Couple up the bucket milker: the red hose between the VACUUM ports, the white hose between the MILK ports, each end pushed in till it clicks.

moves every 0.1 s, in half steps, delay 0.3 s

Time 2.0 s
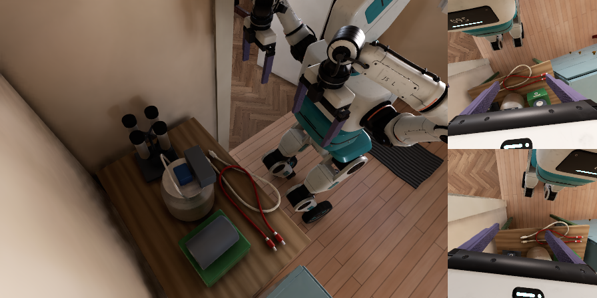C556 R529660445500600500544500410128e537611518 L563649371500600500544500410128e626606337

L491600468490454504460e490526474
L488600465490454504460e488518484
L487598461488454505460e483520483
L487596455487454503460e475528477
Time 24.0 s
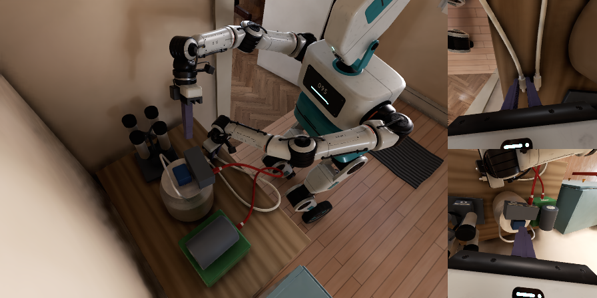C556 R472670375499588453549459423000e520636460 L489754413485598515430500428018e562673365

R499560496500502500500 L511414482520464496500
R500540497 L516410473527452495500e530458428
R502522499 L517410464530446495500e538460422
R500508500 L516414454532444494500e545468421
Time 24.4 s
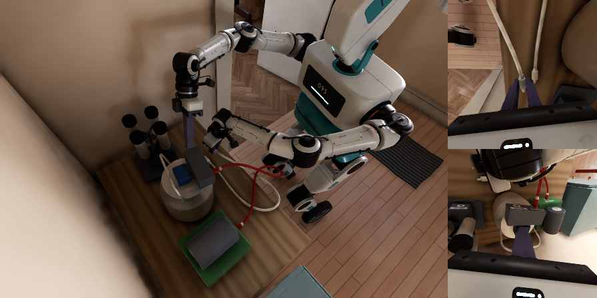C556 R472683374498588453547460421000e516639465 L490741412484597517436503423018e563666360

L515418447532442494500e551476424
L513422438532442494500e556478427
L510426433532442494500e560482432
L510428430533442495500e564480436
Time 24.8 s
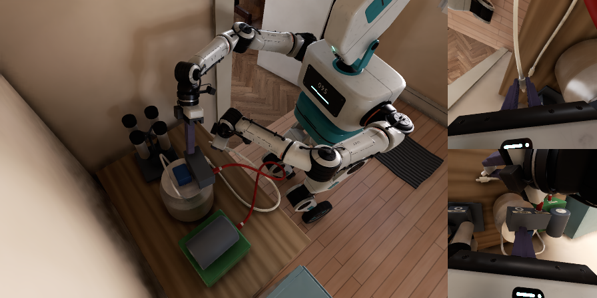C556 R472689374498588453546460421000e515641467 L493721404478593530471523407018e571658343

L507434432530444495500
L502454445524454495500
L493478464520466496500
L485508489511480498500
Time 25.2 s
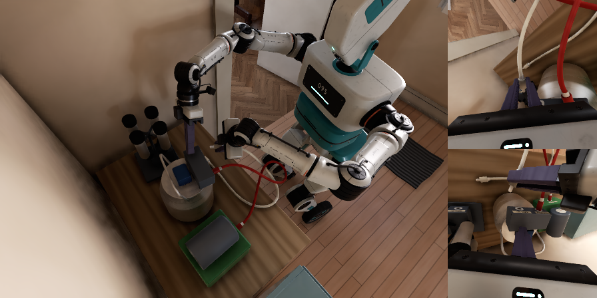C556 R472689374498588453546460421000e515641467 L495705390465585539513546412018e584653328

L480528507504490499500
L482530513
L488520511
hold
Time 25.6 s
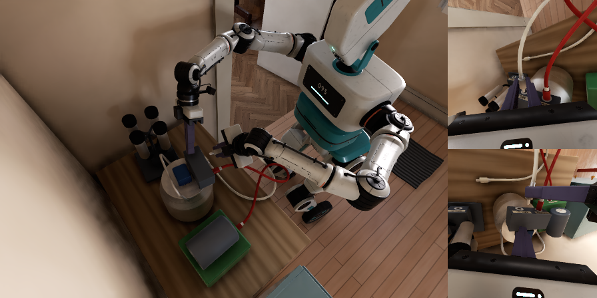C556 R472689374498588453546460421000e515641467 L494699382457580541536557426018e591653322

L498502501
hold
hold
hold
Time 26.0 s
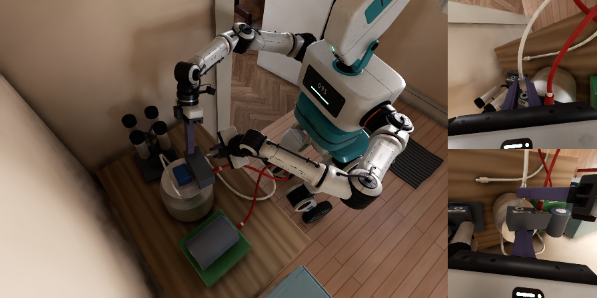C556 R472689374498588453546460421000e515641467 L491704384457580540538557427018e588655324

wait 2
R500512500 L495498497
R502522499 L489498494
R500524500 L486500493
R501522502 L489500494
R500522500 L488500492
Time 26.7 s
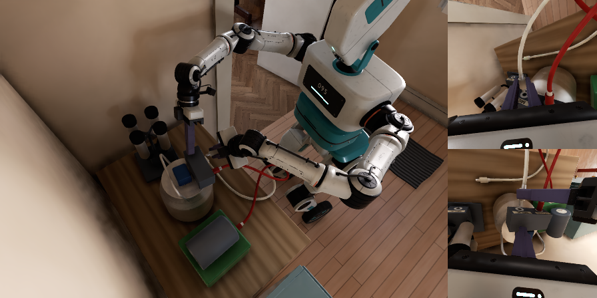C556 R472691374498588453546460421000e515642467 L490704384456580540538557427018e588655324

R500530500 L485502492
R500538500 L478502487500498500500
R500542500 L470500484498498501500
R500544500 L463498479498496504500
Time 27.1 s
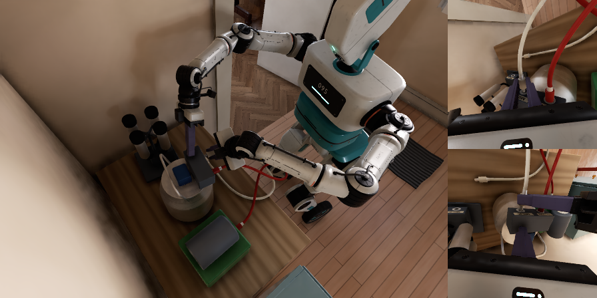C556 R472693374497588452546459422000e514643468 L488704382457580540538557427018e586656326

L462498480e489496512
L463498479
hold
L471498482
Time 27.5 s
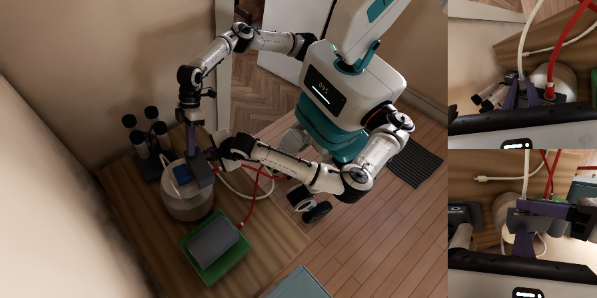C556 R472693374496587451547458422000e513643469 L485704381458581540538556427018e583657328

hold
R503542500 L473498484
R503532500 L484498490
R502520499 L495500497500496506512
R502506499 L496500498501498504500
R500494500
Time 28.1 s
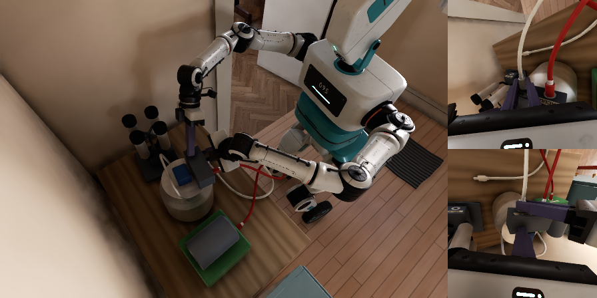C556 R472693374496587451547458422000e513643469 L485704381458581541538556427018e583656329

R501482502 L496498498
R501472504 L500500500
R501468513500506500500
R497474524503514500516
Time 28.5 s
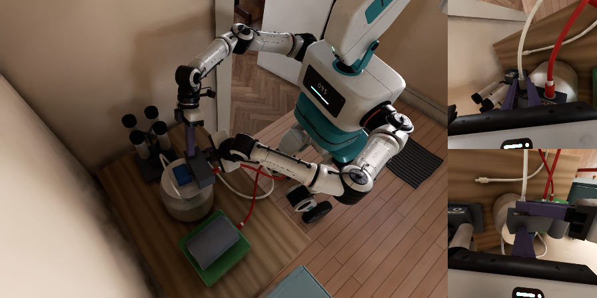C556 R472693374497588453546460421000e514643467 L484704381457581541538557427020e584656328

R494504545507528499500
R493538565511544498531 L500498500
R492562576513554499500e499474562 L505492496
R492574579514558498504e504474547 L509482492
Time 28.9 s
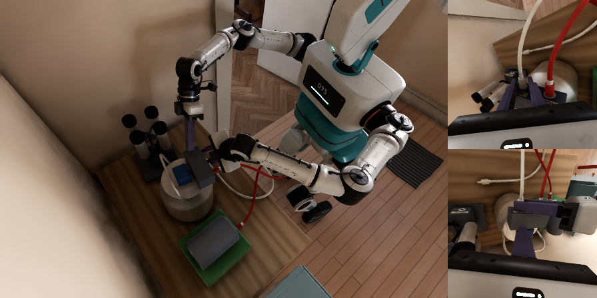C556 R472686376495589454542460419000e515639470 L484704380456580540538557427030e584656327

R495584573514558498500 L512468489
R492604573519560497500 L506454489503498503479
R493598559514560498500 L486444502508494506500
R498596555514560498500e493520477 L463438519512490511470
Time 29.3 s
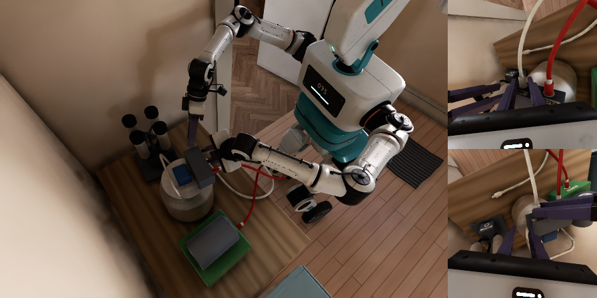C556 R470696391480592466509467406034e515633482 L485702380456580540538557427030e585655327

R498600555516560500500e486540472 L438442535516488515500
R496600554516558500500e483554472 L419450541519486518500e466496535
R499594551514556498500e482562473 L409460542520486520500e460502543
R501586547513554499500e486560472 L405466543518486521500
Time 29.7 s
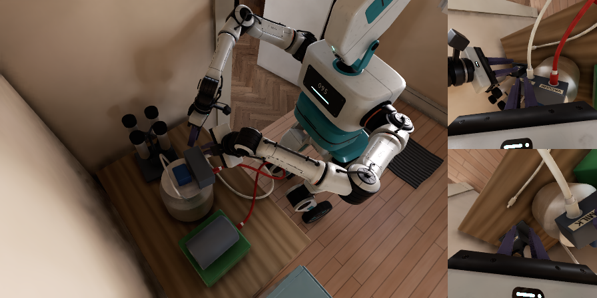C556 R469718405472595488466478409034e514635481 L483690380450576542538563432000e586652327

R501566534508540501500e493540474 L402474543520484520500
R500540521506524500500 L402476540520484520500
R501518510503512500500 L405478537517486520500
L414482532516486518500
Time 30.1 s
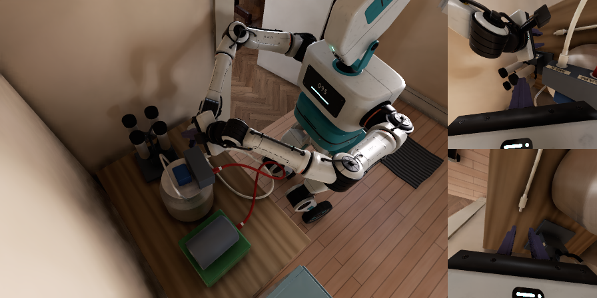C556 R469739416472595511430488429034e511647475 L464681389437562546535576445000e577653336

L436486524512488514500
L461492513508492509500
L481496506
hold
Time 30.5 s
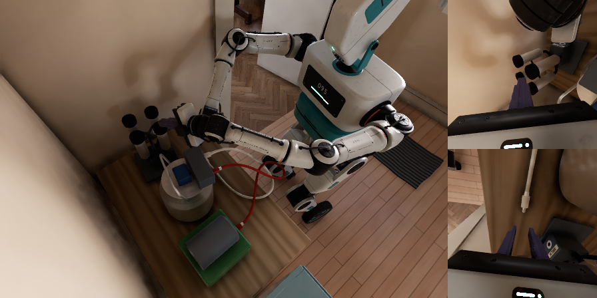C556 R469745419474595517422490438034e510650473 L446677397426549547530586458000e567657351

hold
hold
R505510496
R509520489
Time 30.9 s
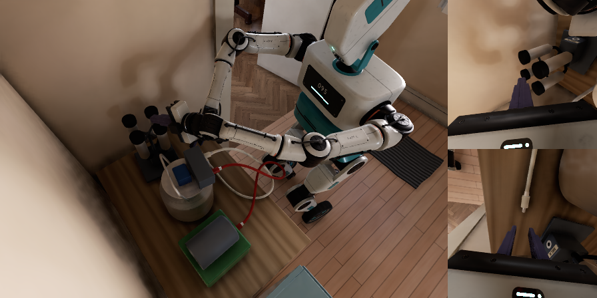C556 R469745419474595517423489438034e510650473 L439675400422542546527589464000e565659357

R517530477
R525534468
R532528461
R535516458500498500497
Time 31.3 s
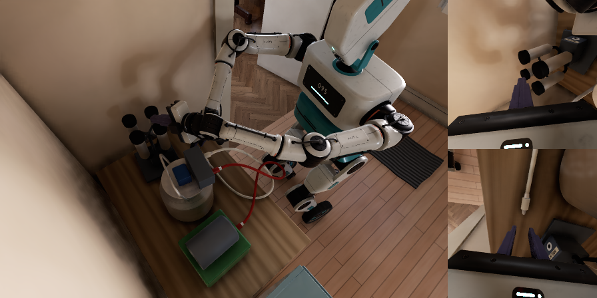C556 R470746419474595516423489438034e510651471 L439675400422542546527589464000e565659357

R532508461
R526506466
R518504479500500500496
R509502489
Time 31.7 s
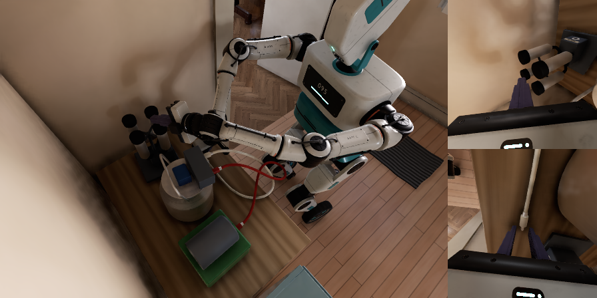C556 R475752411474595517423490438034e512655464 L439675400422542546527589464000e565659357

R505502496
hold
hold
R500500500500500500470
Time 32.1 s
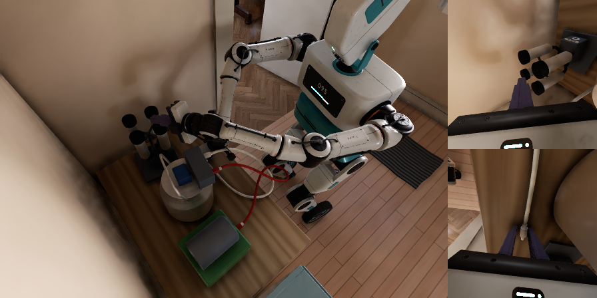C556 R480753405474595516423490437030e514656460 L439675400422542546527589464000e565659357

hold
hold
hold
hold
